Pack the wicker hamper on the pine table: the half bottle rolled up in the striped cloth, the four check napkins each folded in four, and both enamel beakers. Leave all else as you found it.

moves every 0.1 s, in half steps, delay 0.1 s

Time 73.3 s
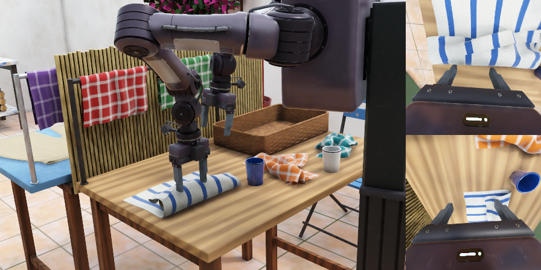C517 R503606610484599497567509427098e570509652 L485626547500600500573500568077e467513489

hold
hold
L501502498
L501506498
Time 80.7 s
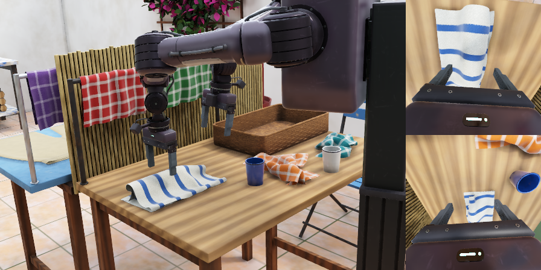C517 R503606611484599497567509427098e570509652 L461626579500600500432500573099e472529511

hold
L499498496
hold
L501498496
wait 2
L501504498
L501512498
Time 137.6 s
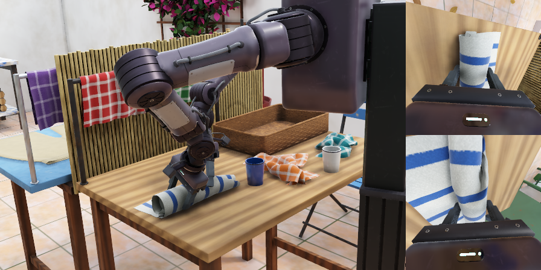C517 R492634562499584445561457434061e545534636 L474635547466587536441450564062e471533460

hold
R502498500
R502498501500500500506
R502496501
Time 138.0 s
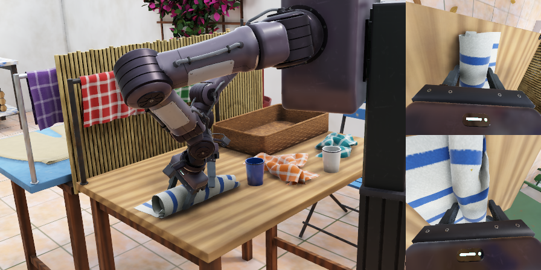C517 R492635562499584446561458433072e545534636 L474635547466587536441450564062e471533460

R503494503500500502506
R503490505501500504500
R502486508503500505506 L502498501500500500500
R501484512508500506500 L501498504495500495500
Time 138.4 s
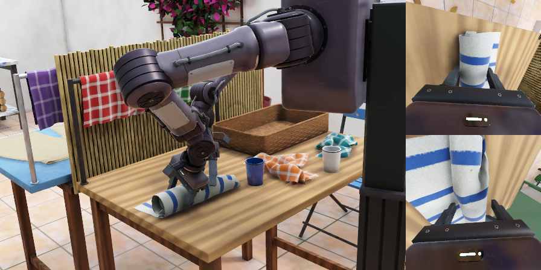C517 R492634562499584446562459433084e545533636 L474635547466587536441450564062e471533460

R501484510510500508504 L501498504489500490500
R501488510511500510500 L499498504487500489500
R501490510511500512500 L499498504486500487500
R502492508514500513500 L499498504484500486500
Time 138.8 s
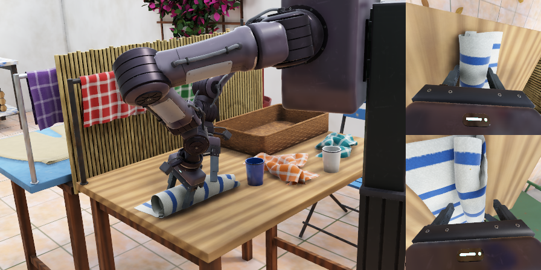C517 R492631564493588452564467430094e547530638 L474635547472591530438459567062e470532464

R501494504514500515500 L499496504484500486500
R501496504514500515500 L497496505484500486500
R501496504516500514500 L497498505481500484500
R499496502517500516500e490486492 L497498505479500483500
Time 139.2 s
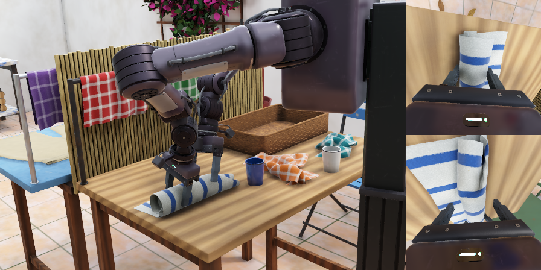C517 R491630566484591462567482428094e547528639 L473635548484597518434476571062e468531472

R499498502517500516500 L497496505479500483500
R500498502519500516500 L497496505481500482500
R500498502519500516500 L497496505481500482500
R499500502517500516500 L497496505479500483500
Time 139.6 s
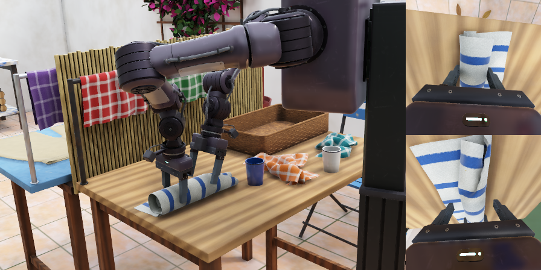C517 R491630567473593475568500426094e545525638 L472635549498600502432497574061e467531483

R500500502517500516500 L497494505479500483500e505498567
R501500504517500516500 L499494504481500482500e507492566
R499500502517500516497 L499496504481500482500e512488571
R498502500516500514500 L499496502483500484500e513486575
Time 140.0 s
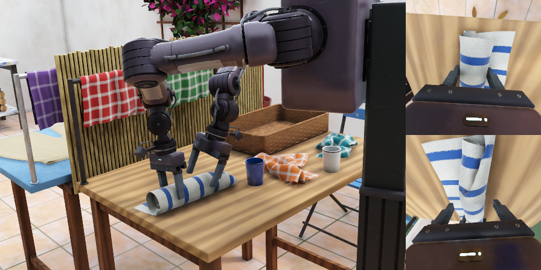C517 R490630567461591487567518428094e543525635 L471635550513598486434519572061e468530497

R500504500516500514500 L497494503484500486500
R499506502514502513494 L497496503484500488500e522506571
R494506501511500512493 L499496502484500488500e528506575
R492508502511500512500 L500496502486500487500
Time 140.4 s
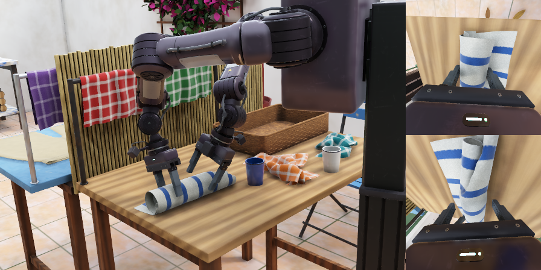C517 R489631568452587497564533430088e539527631 L470635551525593473437537568061e472529511

R496508501511500510496 L501494504489500490500
R496510501 L500494502495500495500e521508540
R494510500
R494510500
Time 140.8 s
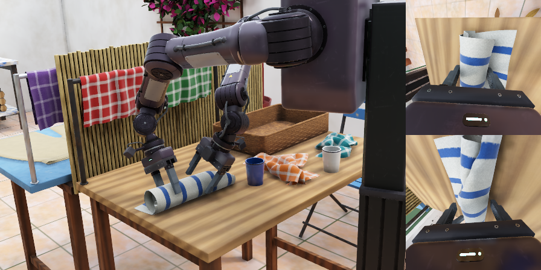C517 R488633568446584503561542433080e537529628 L470635552532588465440547565062e477531522

R496508499 L503498497500500500500
hold
R502500500500500502497
hold
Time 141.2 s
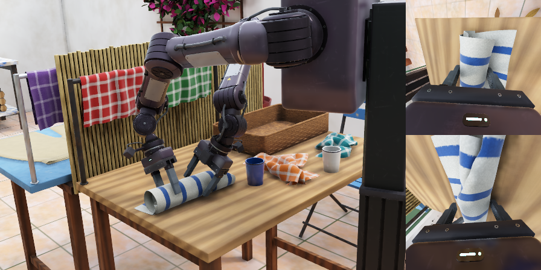C517 R486635568446584503561542433080e537530628 L470635552532588465440547565062e478531522

R502500500500500500500
hold
hold
R504498499500500500487
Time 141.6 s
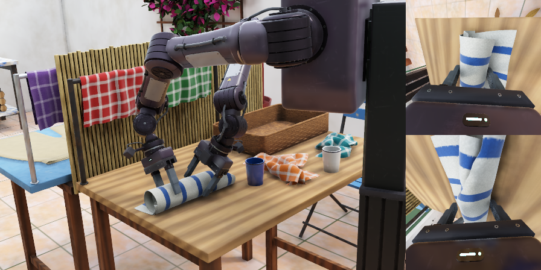C517 R486635568446584503561542433077e537530628 L470635552532588465440547565062e478531522

Re497494495
R502498500
R501498498500500500497
R501498498500500500490
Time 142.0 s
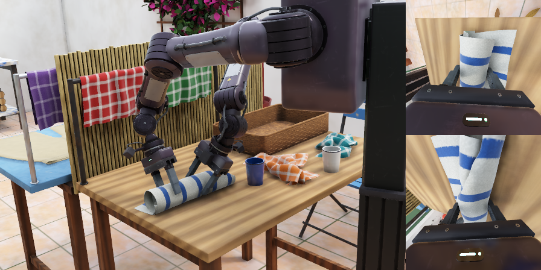C517 R486635568446584503561542433065e536529627 L470635552532588465440547565062e478531522

hold
R503498497500500500490
R503498497500500500490
L501494498
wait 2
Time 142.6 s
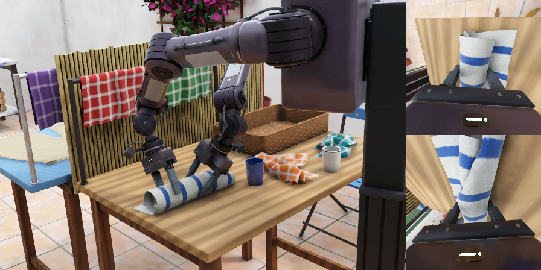C517 R486635568446584504561542433063e536530627 L470635552532588465440547565062e477530522

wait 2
R502496500502498500500 L503496497500500500510
R501494498502496500500
hold
R503496497500498500500 L503494497
R504496499
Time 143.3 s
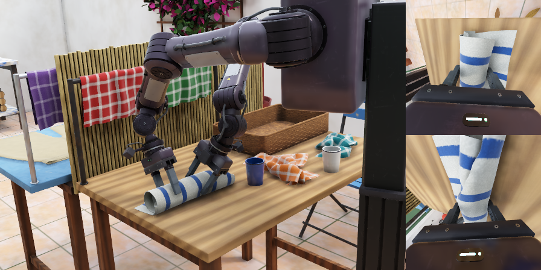C517 R486635568446584504562542434063e536529627 L470635552532588466440547565062e477530522

hold
hold
L503500497500500500507
L501498498
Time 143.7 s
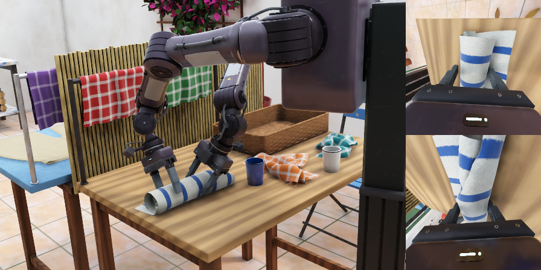C517 R486635568446584503562542434063e536529627 L470635552532588466440547565072e477530522

L502494500500500502506
L500488502501500504500
L499484502503500505506
R500496500495500497500 L499484502508500506500
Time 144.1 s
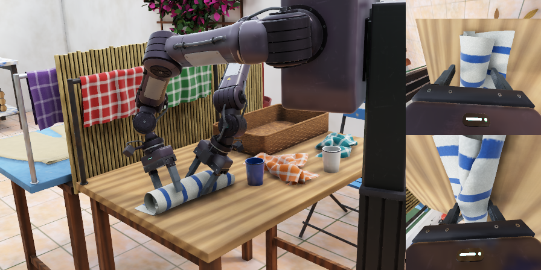C517 R486635568446584503562542434063e536529627 L469634552531589466440546565085e477529521

R500496500492500492500 L497484503511500510504
R500496502489500490500 L497486503514500513500
R499496502487500489500 L499488502516500512500
R499496502486500487500 L500490502516500514500
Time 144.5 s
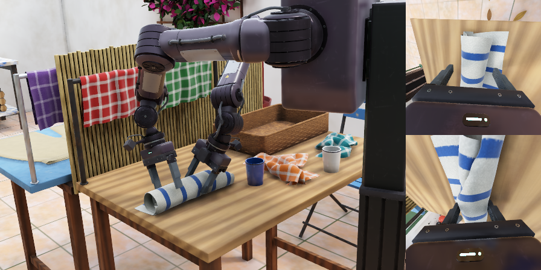C517 R486635569451587498564535432063e538528629 L468631553524593473437536568095e472524513

R499496502484500488500 L500492502517500516500
R499496502484500488500 L500494500519500516500
R499496504484500486500e509492510 L500496502519500516500
R499494504484500486500 L500498502519500518500
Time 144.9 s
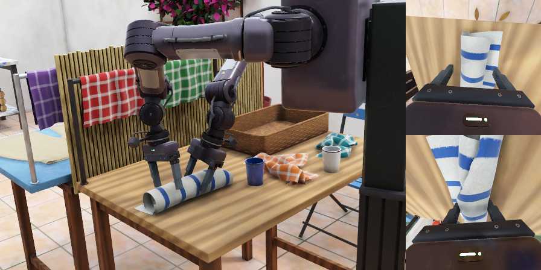C517 R485635569460591488567520429063e541528633 L468629554513598486433519572095e469521502

R499494504482500486500 L500498500520500520500
R499494502481500484500 L500498500521500519500
R499494504481500484500 L502498501521500519500
R499496504483500484500 L502498500521500517500
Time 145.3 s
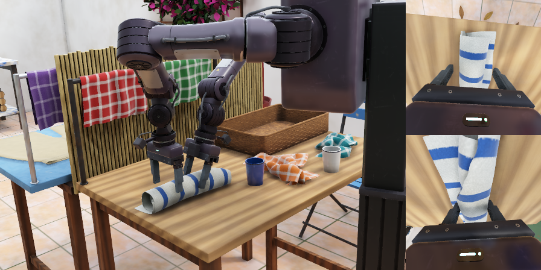C517 R484635570472593475569501427063e543527635 L467629554499600501432498573095e467520491

R499496502483500484500 L500500500519500518500e498498468
R499496502484500486500 L500502500519500518500
R499496504482500486500 L500502502519500518497
R499498504484500486500 L502502501519500518500
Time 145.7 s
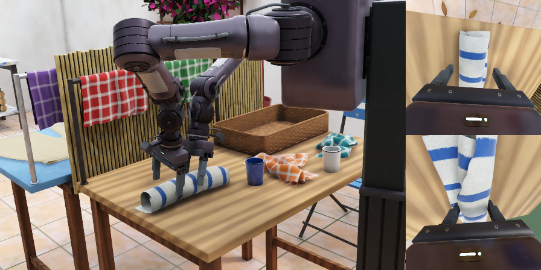C517 R483634571484591463567483428063e544528636 L467629555485597516434478571095e466520482

R499496504484500488500 L500502502519500516494
R499496502486500487500 L499504502516500514500
R499496502487500489500 L499508502514500515496
R500496502489500490500 L500510506514500513500e503528479
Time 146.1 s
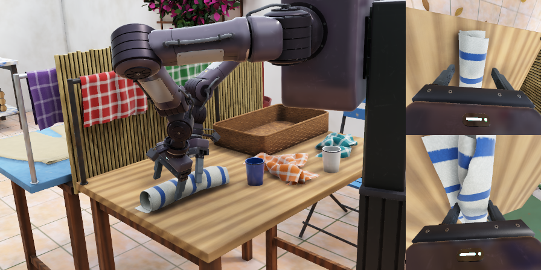C517 R482635572493587452565467431063e543531635 L466630555473592529437460567089e467522475

R501496504489500490500 L496508507511500512496e504534476
L497510505e502522493
L497510505502500501500
L499510504
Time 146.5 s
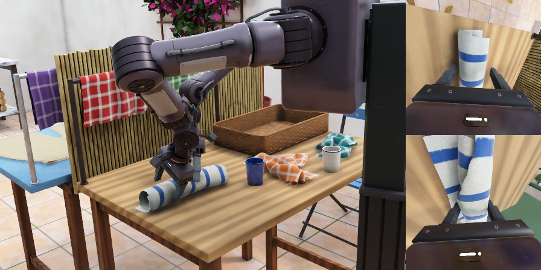C517 R482634573499584446562458434063e543533634 L465633557466587536441451564081e468528471

L499508504
hold
L502500500500500500497
L502498500500500500484
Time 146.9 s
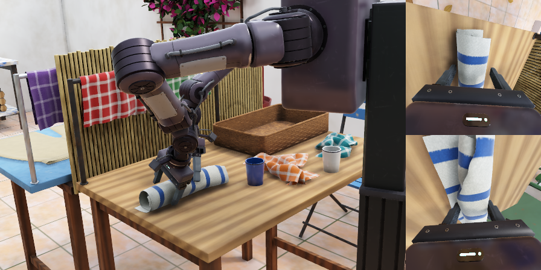C517 R482634573499584446562458434063e543533634 L464635557466587536441450564081e468529472

hold
hold
hold
hold
hold
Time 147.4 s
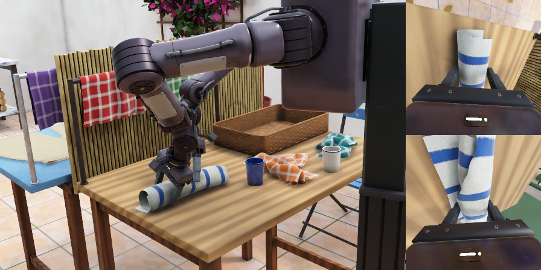C517 R482634573499584446562458433063e543533634 L464635557466587536441451564065e468529472

L502496501500500502460
L502496501500500502460
L502496501502500500490
L502496501502500500490
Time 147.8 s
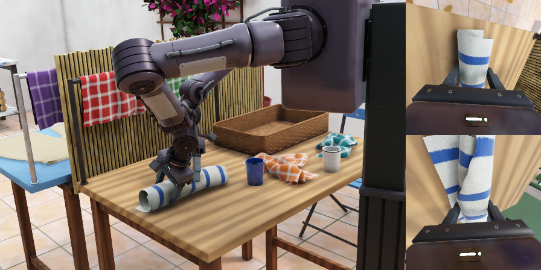C517 R482634573499584446562458433063e543533634 L464635557466587536441450564062e468529472

L500496502500500500490
hold
hold
L502496501
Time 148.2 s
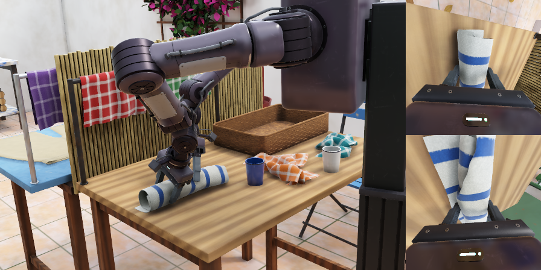C517 R482634573499584446562458433063e543533634 L464635557467587536441451564062e468529472

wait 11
R503498497498498500510 L501496504502500501500
R505500497
R505500497500498498500 L501494504502498501500
hold
hold
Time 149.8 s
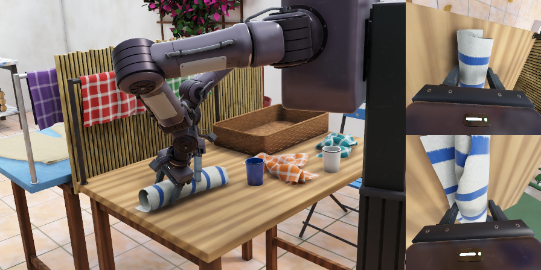C517 R482635572500584446562457434073e542533634 L464635558466587537441450563062e468529472

R502498501498500500507
hold
R503494503500500502507
R504488507502500501500
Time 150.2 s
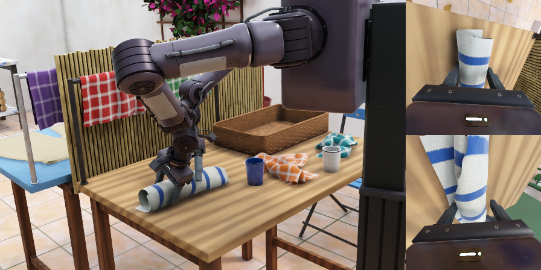C517 R482635572500584445562457434086e542533634 L464635558466587537441450563062e468529472

R502482510503500503500
R502484510503500503500 L500496502497500497500
R502488510503500503503 L500496502492500492500
R502486510505500503500 L500496502487500489500
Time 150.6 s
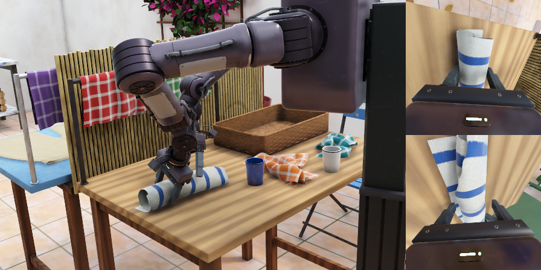C517 R482631574498585447563460433090e544531635 L464635558468588535440453564062e468529473

R501480512505500505503e499478504 L499496504487500489500
R502478514506500507500 L499498504486500487500
R502478514508500506500 L499496504484500486500
R503480514510500508500 L499496504484500486500
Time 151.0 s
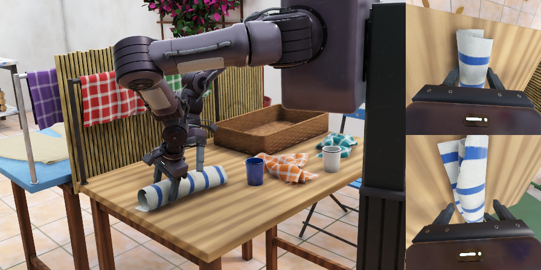C517 R482628577495587451564465432093e545526637 L463635559477594525436467569062e467528479

R505480513513500511500 L499496504484500486500
R509482510518500514500 L499496502481500484500
R512484507522500515503 L497496505481500484500
R513486509525500516500 L497498505481500484500e505496552
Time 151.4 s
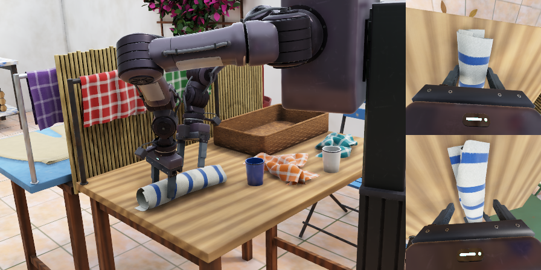C517 R483624580486591462567480428093e548522640 L462635560490599511433485573062e467527487

R513486509527498518500 L499498502481498484500
R512484507527498518500 L499498502481498484500
R514486505525500516500 L497496505483500484500
R509488504518500514500 L497496505483500484500
